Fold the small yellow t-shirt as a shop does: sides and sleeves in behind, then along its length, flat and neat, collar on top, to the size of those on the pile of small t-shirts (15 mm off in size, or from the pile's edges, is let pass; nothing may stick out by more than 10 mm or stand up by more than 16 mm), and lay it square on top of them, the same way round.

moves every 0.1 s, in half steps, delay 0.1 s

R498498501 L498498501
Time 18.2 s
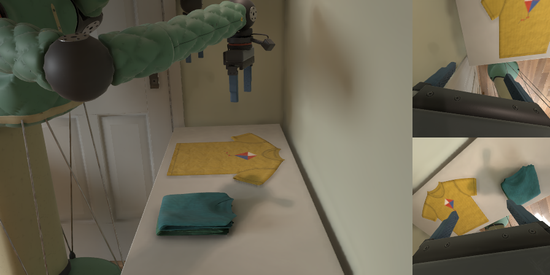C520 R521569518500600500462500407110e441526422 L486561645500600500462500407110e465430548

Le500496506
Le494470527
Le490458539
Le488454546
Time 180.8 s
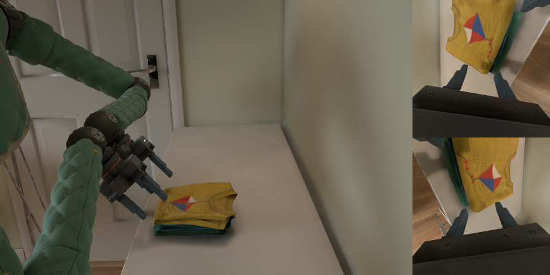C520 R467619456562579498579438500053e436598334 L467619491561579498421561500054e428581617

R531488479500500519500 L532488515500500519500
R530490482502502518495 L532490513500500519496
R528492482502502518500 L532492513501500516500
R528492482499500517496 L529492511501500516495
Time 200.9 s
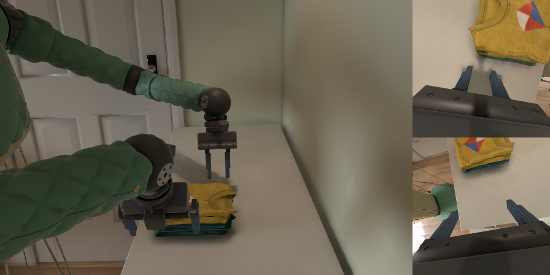C520 R475606413502587550600499498110e403536284 L502623508498591460400499502040e423573628

hold
hold
hold
L490486514498500501510
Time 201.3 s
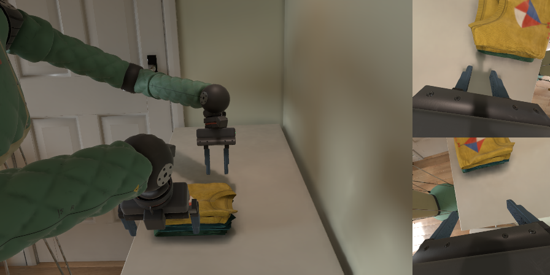C520 R475606413502587550600499498110e403536284 L502623508498591459400499503040e422572628

L482476527497500499520e486482521
L479472532497500499500
L479472532498500501513
L481474532498500501500
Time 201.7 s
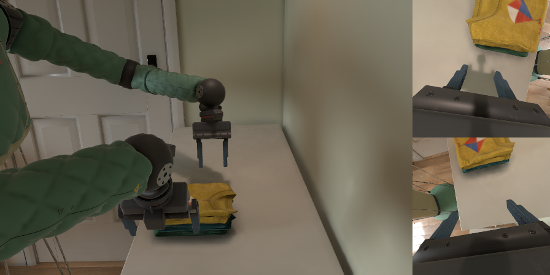C520 R475606413502587550600499498110e403536284 L498617515498591458400499502070e418568634

L480474530498500501510
L479474532498500501500
L479474532498500501510
L479474532497500499500
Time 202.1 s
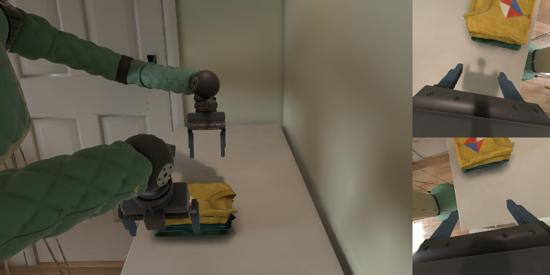C520 R475606413502587550600499498110e403536284 L494613521498590457400499502090e412564640

L480472530497500499510
L480474530498500501500
L478474530498500501510
L479474532498500501500
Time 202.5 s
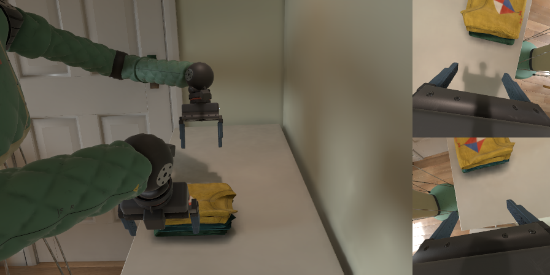C520 R475606413502587550600499498110e403536284 L490607528499589455400499502110e405560645

L482474529
L489484518498500501500
L494494506
hold
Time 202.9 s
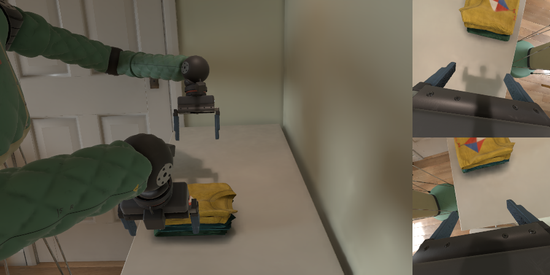C520 R475606413502587550600499498110e403536284 L488604531498589454400499502110e402558648

hold
hold
hold
hold
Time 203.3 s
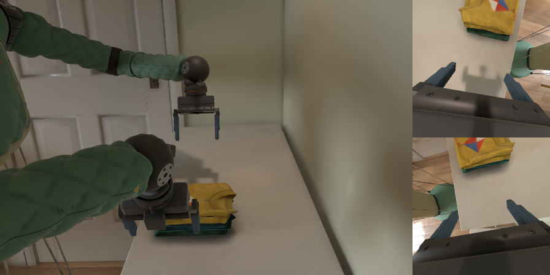C520 R475606413502587550600499498110e403536284 L488604531498589454400499502110e402558648

hold
hold
hold
hold
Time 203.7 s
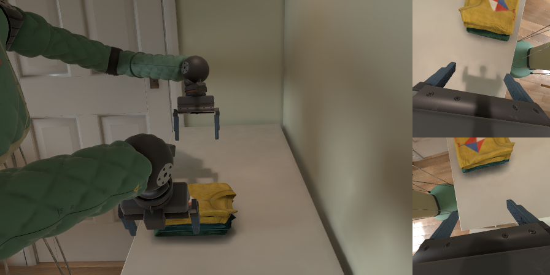C520 R475606413502587550600499498110e403536284 L488604531498589454400499502110e402558648

done
